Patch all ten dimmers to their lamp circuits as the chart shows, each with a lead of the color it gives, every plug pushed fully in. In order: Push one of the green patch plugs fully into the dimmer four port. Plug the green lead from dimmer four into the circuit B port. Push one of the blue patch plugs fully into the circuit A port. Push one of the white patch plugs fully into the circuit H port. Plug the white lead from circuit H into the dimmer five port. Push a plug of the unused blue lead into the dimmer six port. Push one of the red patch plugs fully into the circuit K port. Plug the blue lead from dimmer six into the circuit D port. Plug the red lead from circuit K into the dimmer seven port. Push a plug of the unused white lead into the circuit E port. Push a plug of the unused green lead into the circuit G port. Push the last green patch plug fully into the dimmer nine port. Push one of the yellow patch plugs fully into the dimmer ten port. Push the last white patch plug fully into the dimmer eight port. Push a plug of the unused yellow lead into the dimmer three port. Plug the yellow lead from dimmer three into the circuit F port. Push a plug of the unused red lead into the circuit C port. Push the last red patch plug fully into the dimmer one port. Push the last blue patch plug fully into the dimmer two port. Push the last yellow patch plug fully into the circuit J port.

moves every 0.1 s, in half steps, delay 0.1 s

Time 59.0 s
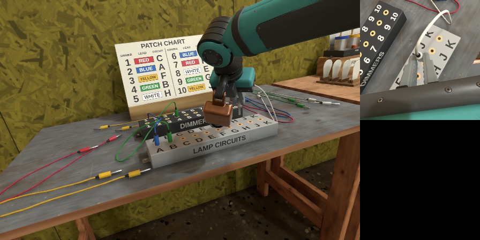C520 R541543399532577555586500449012

hold
R499510498
hold
R500500500
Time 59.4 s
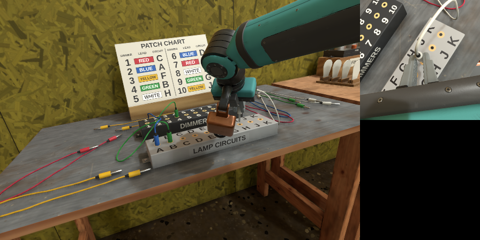C520 R541548399531577556588500452012

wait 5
R500500500
hold
hold
hold
R502498499
R503502498501500497500
R503504498502500496500
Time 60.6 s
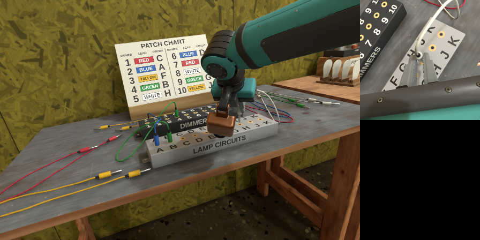C520 R541548399531577556588500452012

R503508498
R502510499
R502512499
R502512499
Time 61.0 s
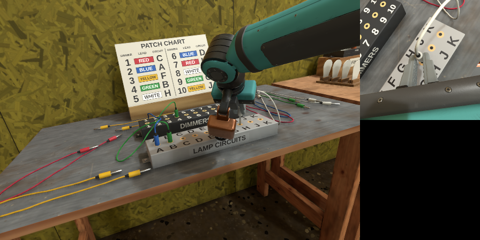C520 R541550399532576557588499452012

R502512499
R502516499
R503516501
R502514499
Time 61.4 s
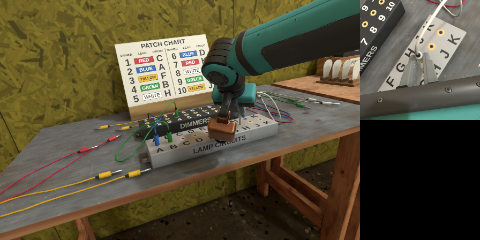C520 R541552399532576557588500452012

R502514499
R502514499
R502516499
R503514501
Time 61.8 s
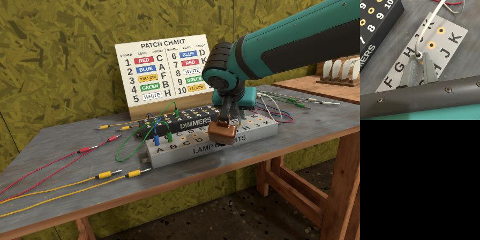C520 R541554399532575557588500452012

R503516501
R503518501
R503520501
R503522501
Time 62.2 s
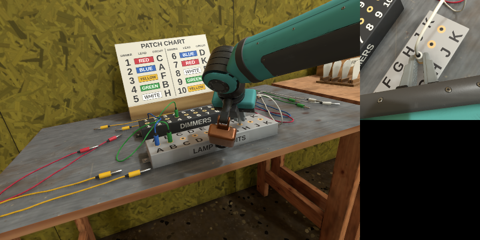C520 R541555398532575558588500452012

R503522501
R504522502
R504522502
R504522502
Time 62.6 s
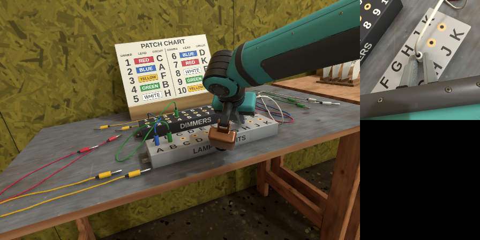C520 R541557398532575558588500452012

R504524502
R500500500500500500500
R501500502497500499500
hold
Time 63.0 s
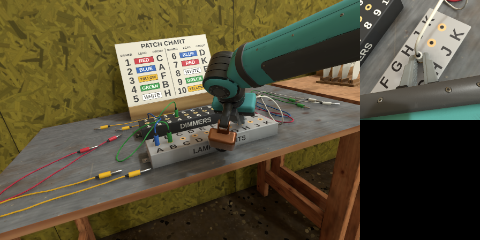C520 R541557398532574559588500452012

hold
hold
hold
R503500501498500501510
R502498499498502501506
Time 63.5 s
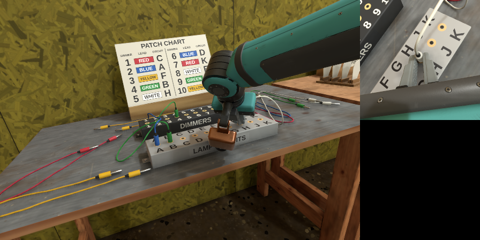C520 R541557399532575558588500452012

R498488494
R494472487498502501500
R492446484493504504500
R492422484485510510500
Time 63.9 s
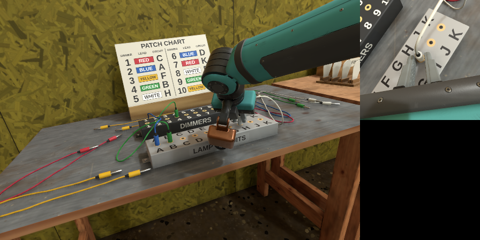C520 R541555398532576557587500451018

R497402492475518517500
R504396507465528523500
R519406528463538527500
R529424551466548528500
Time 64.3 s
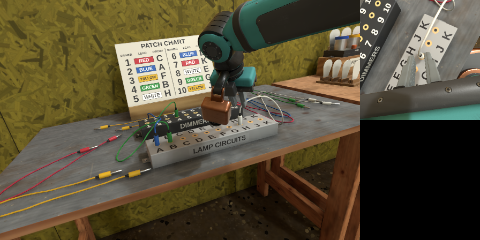C520 R541541397530585543582500443018

R542444575470560527500
R555460593476570525500
R563476610482576524500
R569486615485580522500
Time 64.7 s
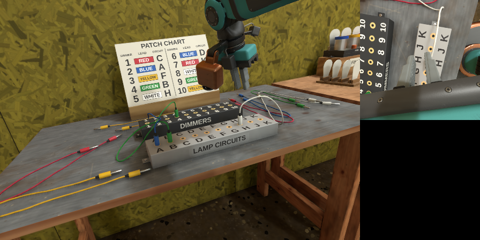C520 R547532408525595519560500420018

R572494620489582519500
R573498622493582519500
R574500623496584519500
R573500625500582519500
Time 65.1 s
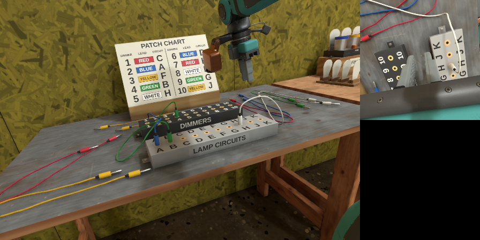C520 R557531427519598503520499402018

R572500623500582519500
R572500623503582519500
R572500623505582518500
R572500623509582518500
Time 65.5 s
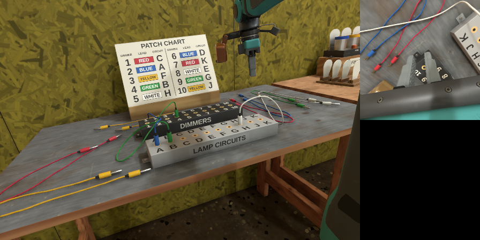C520 R570531449506600496469498405018

R570500624511582517500
R570502624513582516500
R568508621514584514500
R567516616518584512500
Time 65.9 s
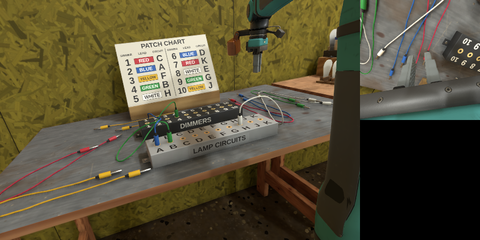C520 R580532467497600500435498424018

R564530611522586512500
R558544603524584511500
R552562593527584508500
R543578579528580506500
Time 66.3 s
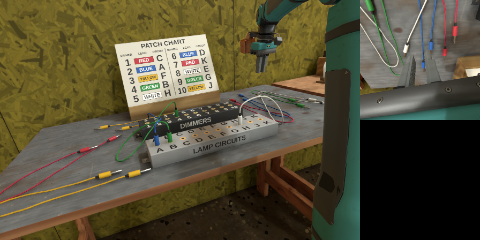C520 R590537484493599513408499461018

R535588563528574503500
R526590550526564500500
R517576532521550498500
R510554519515534497500
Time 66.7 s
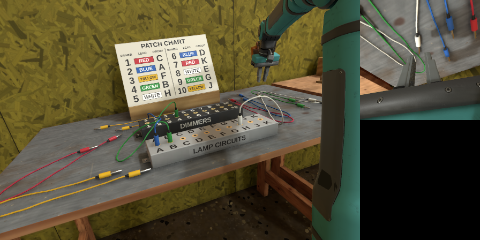C520 R596551495499596528400499500018

R503530508509520499500
hold
hold
hold
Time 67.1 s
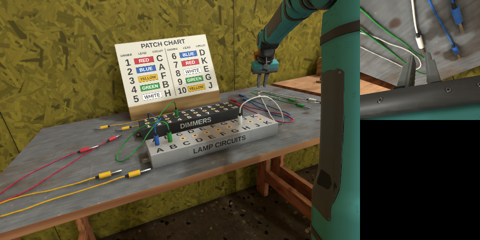C520 R597556497503595532401499512018

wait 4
R499496496
hold
hold
R499500498508500497510
R499504498517500496500
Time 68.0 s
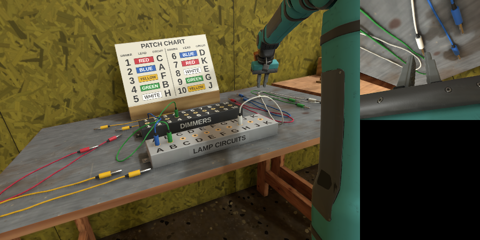C520 R597556497503595533401499512018

R498514501533500495500
R498522501549500494500
R498538504560498494500
R497544502565498493500
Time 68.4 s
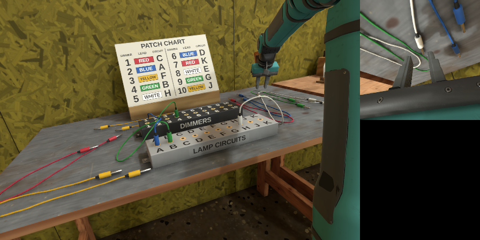C520 R597558498505589545401500512028

R500546500555500492500
R501542497542500494500
R501534497526500495500
R501524497513500498500
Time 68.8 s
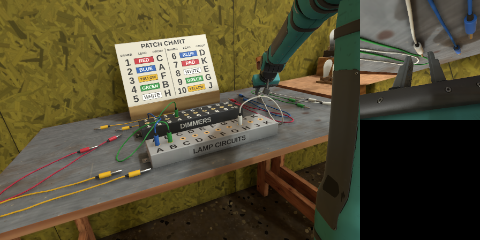C520 R596566498508571570401500511028

R501512497507500500500
hold
R499500498
hold
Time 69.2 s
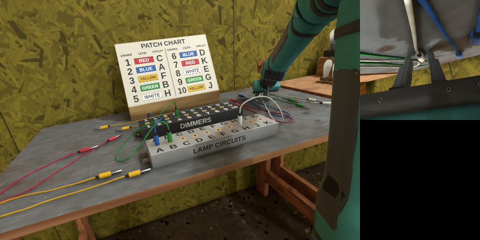C520 R596569498508567574401500511028

hold
hold
R501496497500500500472
hold
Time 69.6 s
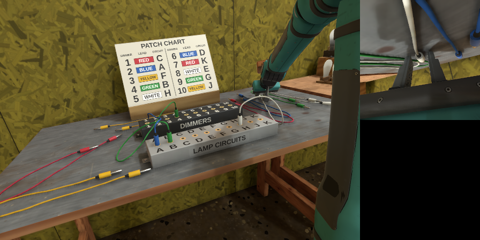C520 R596569498508567574401500511027

hold
hold
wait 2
R499484498496500501500
R498468497488500501500
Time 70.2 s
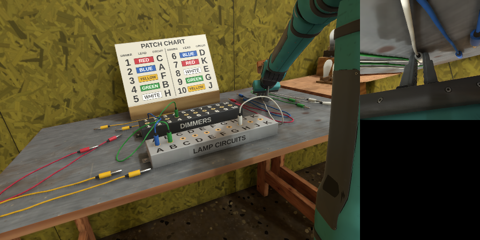C520 R596569498508567574401500511011

R496434493478502503500
R494402487466502503500
R490368478462504504500
R485348469460504505500
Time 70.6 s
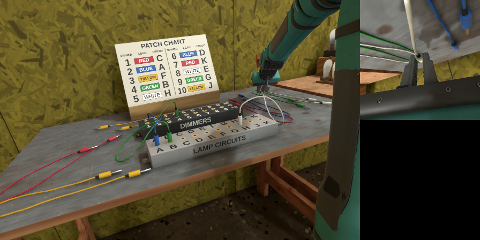C520 R596560497507575565401500511011

R477346458464506504500
R470356448467506505500
R459378431467506505500
R448398414467506505500
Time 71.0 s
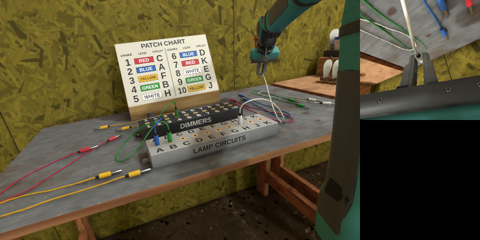C520 R592537491507587549401500514011

R434422393467508505500
R423442376466508506500
R414462363466508506500
R408476354467506508500
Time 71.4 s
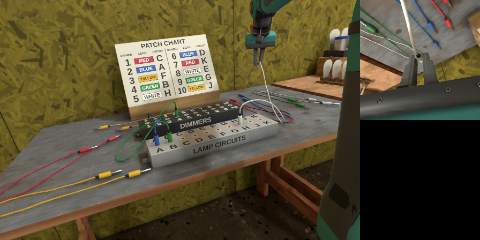C520 R582525475507594533402500518011

R402488352467506508500
R396496353467506508500
R386500360465508509500
R378500367465508509500
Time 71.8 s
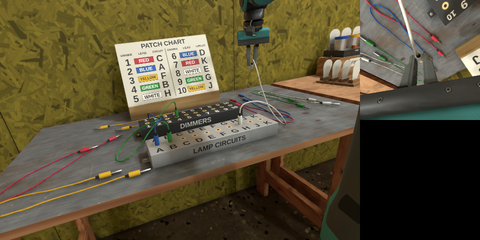C520 R567523453504599516402500522011

R366502377465508509500
R360500386466506510500
R351502397466506510500
R344502409464506512500
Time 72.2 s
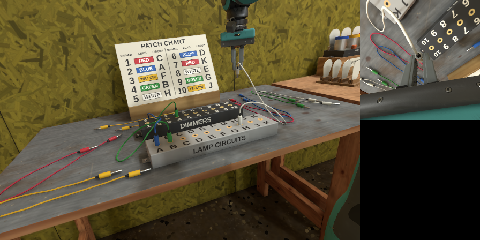C520 R547523434500600498403501526011

R337500421467508512500
R334500430467508512500
R331500437466508513500
R331502444466508513500
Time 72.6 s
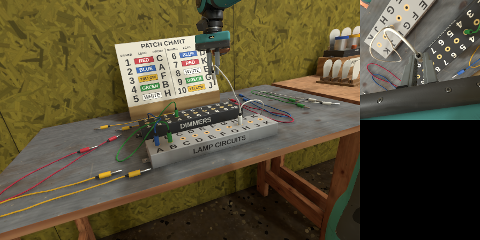C520 R523522422495598481405501530011

R342502461464508514500
R361500479464508514500
R398500505467508515500
R433502530470506513500
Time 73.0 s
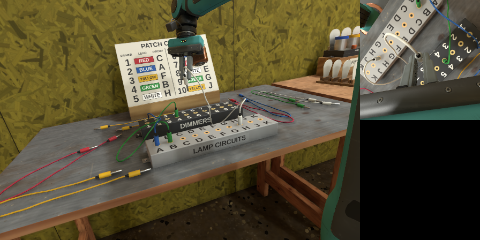C520 R499523416488592463406501534011

R478504560474506512500
R507512584476506511500
R528528589476506511500
R531548583476506511500
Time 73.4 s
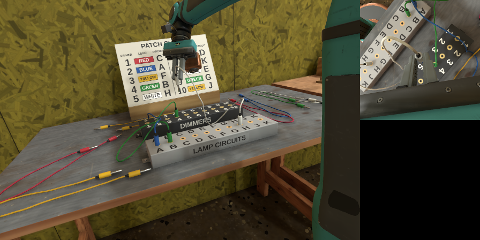C520 R495523426481585451407500537011

R525576560478506510500
R517596537479504509500
R509602518484504505500
R504594507489502505500
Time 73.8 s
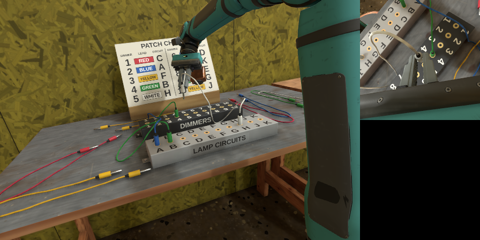C520 R499535435475577441408500539011

R501570502
R500546500
hold
R501508497
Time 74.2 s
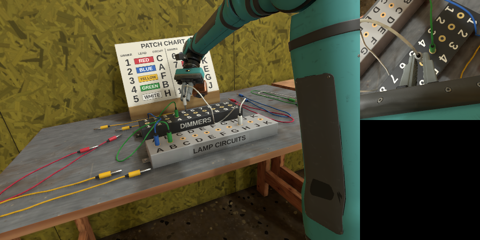C520 R499547436473574439408500540011

hold
hold
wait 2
R502502499497500499500
R503506498
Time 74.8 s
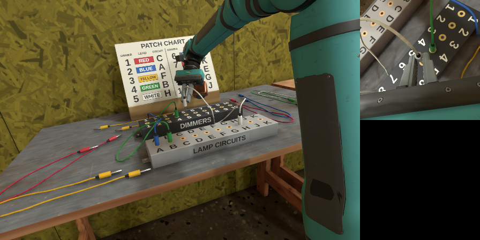C520 R499547436473575439408500540011

R503510498
R502512496
R501512497
R501512497
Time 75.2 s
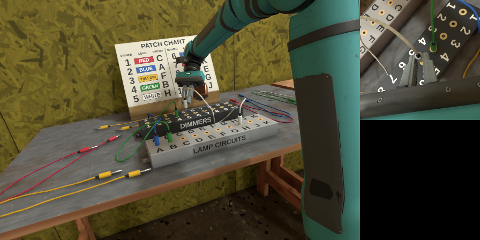C520 R499549436473574438408501540011

R501512497
R501514497
R501514497
R502512499
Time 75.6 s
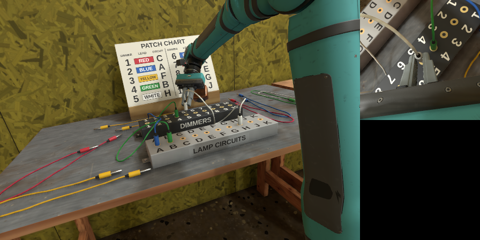C520 R499551436473574438408500540011

R502512499
R501514497
R501514497
R501514497
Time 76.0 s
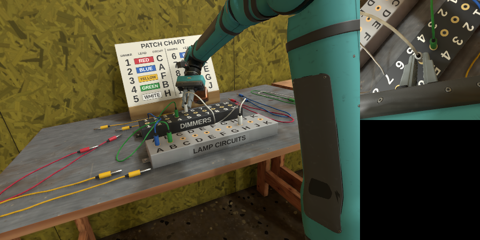C520 R499553436473574438408500540011

R501514497
R501518497
R501520497
R501520497
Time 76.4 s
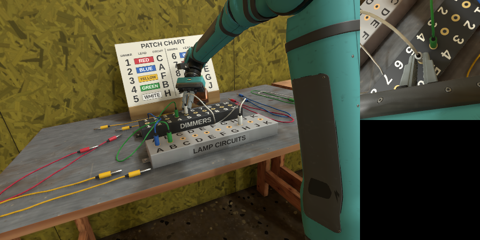C520 R499555436473573438408500540011

R501520497
R501520497
R499520496
R499524496
R500498500500500500500
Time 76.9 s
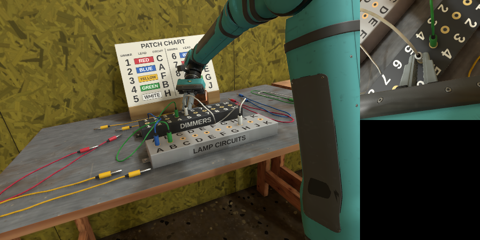C520 R499556436473573437408500540011

R502498499502500499500
hold
hold
hold
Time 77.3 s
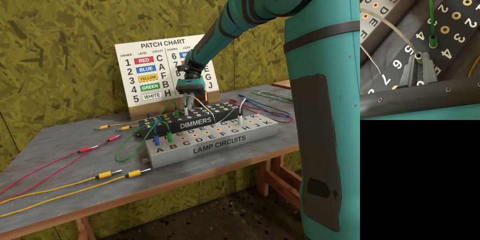C520 R499556436473573437408501540011

hold
R501498497500500500500
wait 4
R502498499503500501510
R502496499503500501506
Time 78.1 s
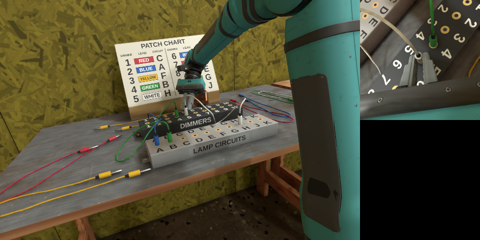C520 R499556436473573437408501540011

R503486505
R507470510504500499500
R513440523509498496500
R520408527517494493500
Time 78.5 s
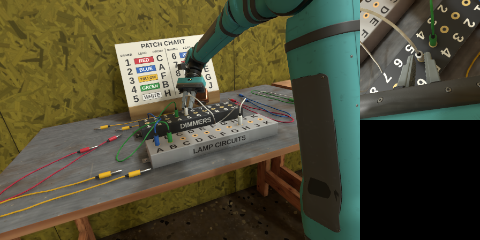C520 R500554437473574438408500540017

R527384530530488487500
R533378528541484485500
R545390532545480485500
R565408541545478485500
